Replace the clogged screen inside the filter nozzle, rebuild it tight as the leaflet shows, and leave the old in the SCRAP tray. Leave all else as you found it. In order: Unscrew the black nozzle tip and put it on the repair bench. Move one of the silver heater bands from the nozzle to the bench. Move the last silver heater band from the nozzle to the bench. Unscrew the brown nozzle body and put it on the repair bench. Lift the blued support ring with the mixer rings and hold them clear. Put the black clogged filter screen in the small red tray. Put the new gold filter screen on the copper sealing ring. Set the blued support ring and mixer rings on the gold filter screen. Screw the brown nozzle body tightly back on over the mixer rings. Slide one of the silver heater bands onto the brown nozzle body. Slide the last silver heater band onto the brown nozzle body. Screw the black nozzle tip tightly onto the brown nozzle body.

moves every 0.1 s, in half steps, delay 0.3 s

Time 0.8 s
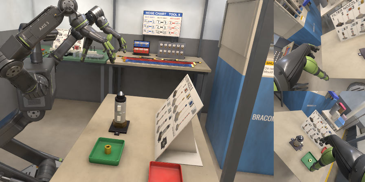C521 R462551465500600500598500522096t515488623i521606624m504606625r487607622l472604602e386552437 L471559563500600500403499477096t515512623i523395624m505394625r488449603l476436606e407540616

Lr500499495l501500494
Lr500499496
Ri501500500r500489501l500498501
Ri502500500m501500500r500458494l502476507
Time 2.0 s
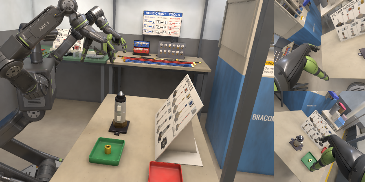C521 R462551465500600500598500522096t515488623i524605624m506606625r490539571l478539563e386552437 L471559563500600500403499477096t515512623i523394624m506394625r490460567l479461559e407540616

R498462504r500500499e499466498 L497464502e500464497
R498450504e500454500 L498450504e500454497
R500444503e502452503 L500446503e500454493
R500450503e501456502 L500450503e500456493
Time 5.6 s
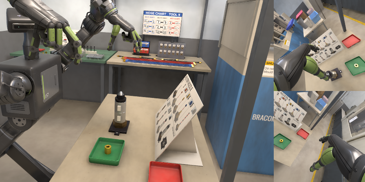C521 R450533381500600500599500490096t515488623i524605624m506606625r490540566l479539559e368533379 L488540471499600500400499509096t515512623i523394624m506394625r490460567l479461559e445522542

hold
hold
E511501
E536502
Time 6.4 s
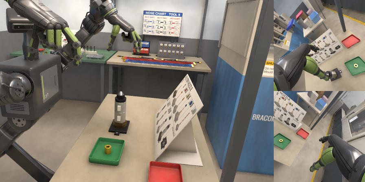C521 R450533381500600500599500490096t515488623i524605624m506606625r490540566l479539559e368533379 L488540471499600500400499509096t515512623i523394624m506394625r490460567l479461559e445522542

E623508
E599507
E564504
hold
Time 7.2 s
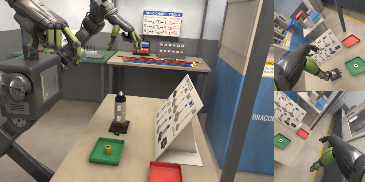C521 R450533381500600500599500490096t515488623i524605624m506606625r490540566l479539559e368533379 L488540471499600500400499509096t515512623i523394624m506394625r490460567l479461559e445522542

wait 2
R498498502
R496500498500502500500
R492504492502502500500
R487510489504504498500
R485516483504506498500e482520491
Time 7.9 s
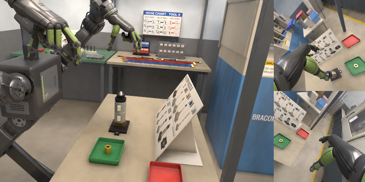C521 R449533381500600500599500489096t515488623i524605624m506606625r490540566l479539559e368533379 L488540471499600500400499509096t515512623i523394624m506394625r490460567l479461559e445522542

R483520479506506498500e478522491
R481524479508506498500e477528487
R479530477510508499500e479536483
R481536477510508499500e479538483
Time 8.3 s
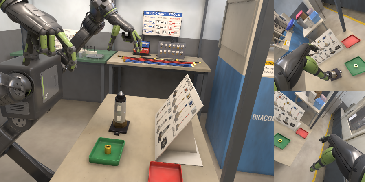C521 R447536377502600504599499486096t515488623i524605624m506606625r490540566l479539559e365537377 L488541471499600500400499509096t515512623i523394624m506394625r490460567l479461559e445522542

R485544479510506499500e481546481
R489548483512504497500e483552479
R493552488514502497500e489556479
R498554498514500499500e495558478
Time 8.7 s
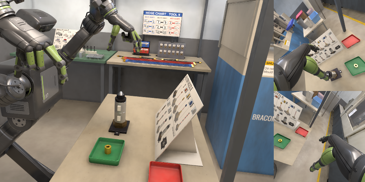C521 R443545372503599511598499480096t515488623i524605624m506606625r490540566l479539559e360546373 L488540471499600500400499509096t515512623i523394624m506394625r490460567l479461559e445522542

R504556506512498499500e503560478
R513556515512496499500e509558480
R519556527510492499500e517556481
R526552537510490499500e525552483
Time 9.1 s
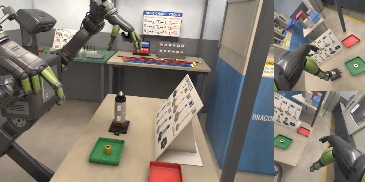C521 R442557371505598521598499480096t515488623i524605624m506606625r490540566l479539559e359559368 L488540471499600500400499509096t515512623i523394624m506394625r490460567l479461559e445522542

R530546546508486500500e537552482
R535540556504484500500e541546484
R535534564502482500500e547536486
R534528570500482500500e547528488
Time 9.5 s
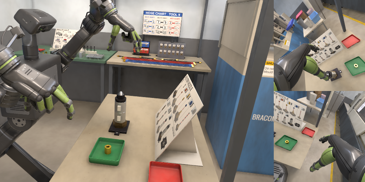C521 R448569378504596529599500487096t515488623i524605624m506606625r490540566l479539559e364571364 L488540471499600500400499509096t515512623i523394624m506394625r490460567l479461559e445522542

R532520576498480498500e550518493
R528514579494480498500e550510495
R522510579492480498500e552506497
R518506577490480497500e546496500 Le502500498
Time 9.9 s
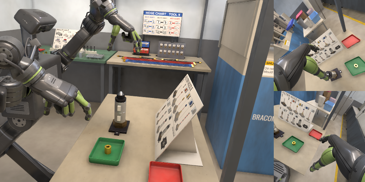C521 R455575392500596530600500501096t515488623i524605624m506606625r490540566l479539559e375577362 L489541471499600500400499509096t515512623i523394624m506394625r490460567l479461559e445522542

R514504573488482497500e542488502
R510502572486482495500e540480504 Le502500498
R506502568486484497500e536478506
R501502558486486497500e532478506
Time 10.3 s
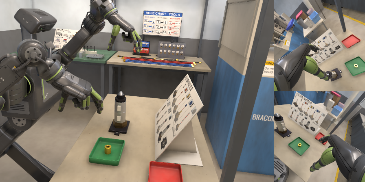C521 R460577408498597522599499515096t515488623i524605624m506606625r490540566l479539559e386576362 L489541471499600500400499509096t515512623i523394624m506394625r490460567l479461559e445522542

R499500550486488497500e528478507
R498500542486490497500e520476505
R496500536488490497500e516476507
R496500530490492497500e512480505
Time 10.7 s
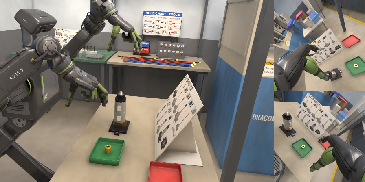C521 R461578420498599511597499526096t515488623i524605624m506606625r490540566l479539559e393571363 L489540471499600500400499509096t515512623i523394624m506394625r490460567l479461559e445522542

R495500524490494499500e510484503
R495500518492496498500e506486504
R497500512
R498498508498500500500
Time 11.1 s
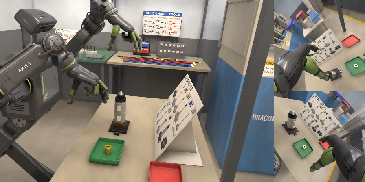C521 R461579426499600503595500532096t515488623i524605624m506606625r490540566l479539559e397567364 L489540471499600500400499509096t515512623i523394624m506394625r490460567l479461559e445522542

R498498504498500500500
hold
hold
hold
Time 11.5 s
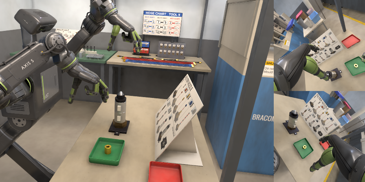C521 R461579427500600500595500533096t515488623i524605624m506606625r490540566l479539559e398565365 L489541471499600500400499509096t515512623i523394624m506394625r490460567l479461559e445522542

hold
R496496504
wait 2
R498500502 L498500504500502500500t500499500i501501500m500501500
R500510504 L496508508500516500500t500488501i501515501m500512500
R504526506 L497520516500532500500i500515501
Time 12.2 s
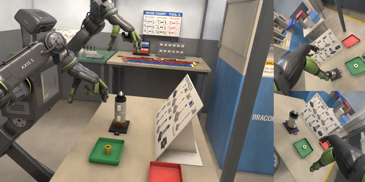C521 R460579427500600500595500533096t515488623i524605624m506606625r490540566l479539559e398565365 L489541471499600500400499509096t515512623i523394624m506394625r490460567l479461559e445522542

R508546508500502500500 L495536526500554500500t500486501i500513500m500512500e532530574
R515562509500504500500 L496550534500574500500t500489500i500512500m500512500e543550590
R515570511500506500500 L494556538498584500500t500487500i500511500m500512500e547568590
R515568509 L496558538498586502500t500494500i500505500m500512500e546578578
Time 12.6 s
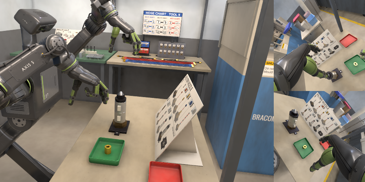C521 R461583428500600500595500533096t515488623i524605624m506606625r490540566l479539559e397567364 L488544473500600500403500525080t515501624i524409625m506405625r490460567l479461559e450526551

R510552505500504498500 L494556536500588500500t500495500i500503500m500505500e541582560
R506534504 L494556534500588500500t500496500m500503500e536584546
R500516504 L494558536500588500500t500492499i500505499m500503499r500500499e532584530
R498504502 L496558538500588500500t500498500i500501500m500501500e527578519
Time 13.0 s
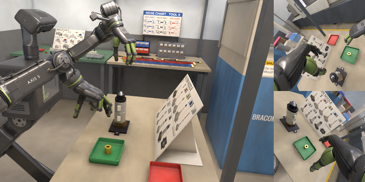C521 R465598429499600500596501529096t515488623i524605624m506606625r490540566l479539559e397571364 L488556481500600500436499577056t515490624i524419625m506419625r490460567l479461559e459541568

R498498502 L496558538500588500500t500492499i500505500m500505499l500500499
L496556536500586500500t500502500i500499500m500499500l500500501
L496558536500586502500i500499500
L496554534500582500500l500500501
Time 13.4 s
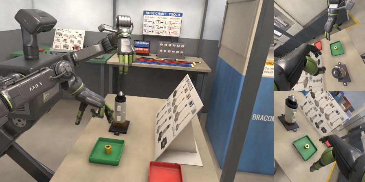C521 R465601429500600500596500528096t515488623i524605624m506606625r490540566l479539559e397572364 L487569488501600500495500600048t515484624i524422625m506421625r490460566l479461559e465558573

L495542526500566500500e511528477
L497528518502544500500
L497512512502522500500
L496504506500508500500
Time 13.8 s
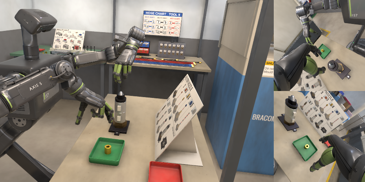C521 R465601429500600500596500528096t515488623i524605624m506606625r490540566l479539559e397572364 L486581495500600499553501585050t515485624i524421625m506421625r490460566l479461560e468568569

hold
hold
hold
hold
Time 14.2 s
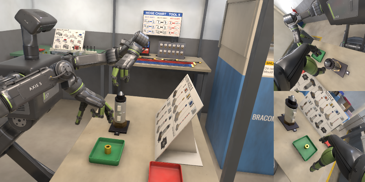C521 R465601429500600500596500528096t515488623i524605624m506606625r490540566l479539559e397572364 L486584496500600499565500576050t515486624i524421625m506420625r490460566l478461560e469569568

L498496502
L496496504
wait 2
L498498502
hold
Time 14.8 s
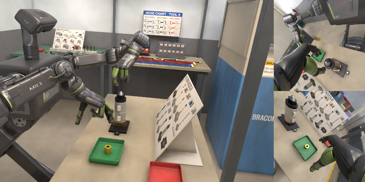C521 R465601429500600500596500528096t515488623i524605624m506606625r490540566l479539559e397572364 L486584497500600500565500576050t515486624i524421625m506420625r490460566l478461560e469569568

L498502502500506500500
L498508502500516500500
L498516502500530500500
L498524502500546500500e504498470
L498528502500550500500e504486468
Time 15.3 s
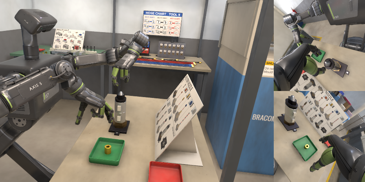C521 R465601429500600500596500528096t515488623i524605624m506606625r490540566l479539559e397572364 L486585497500600500568500574050t515486624i524421625m506420625r490460566l478461560e469570566

L498526502500542500500e503484474
L498530502500528498500e503496484
L498538504e502512500
L498540504500502500500e502520506
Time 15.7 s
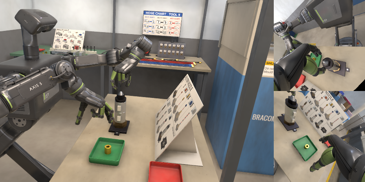C521 R465601429500600500596500528096t515488623i524605624m506606625r490540566l479539559e397572364 L486590496500600500587501549050t515486624i524421625m506420625r490460566l478461560e470568561

L498532504
L498520502500500500500
hold
hold
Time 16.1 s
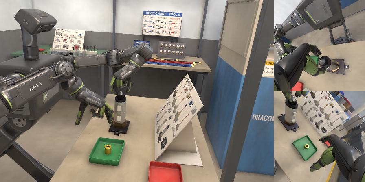C521 R465601430500600500596500528096t515488623i524605624m506606625r490540566l479539559e397571364 L486598497500600500591500541050t515486624i524421625m506420625r490460566l478461560e470571561

hold
Lt500493500i500506500m500505500
L498498502t500487500i500512500m500511500
L498498500500498500500i500512500m500511500
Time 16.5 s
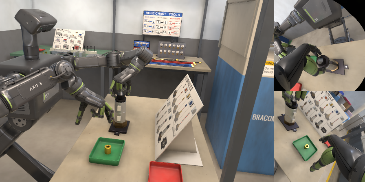C521 R465601429500600500596500528096t515488623i524605624m506606625r490540566l479539559e397572364 L486600497500600500591500541050t515486624i524421625m506420625r490460566l478461560e470572561

Lt500490500i500512500m500511500
Lt500501500i499501500m501500500
L500500502500492500500t501486497i498507498m500505498r500500499l500500498
L500500502500454500500t503470490i498514495m500512495r500500497l501500497
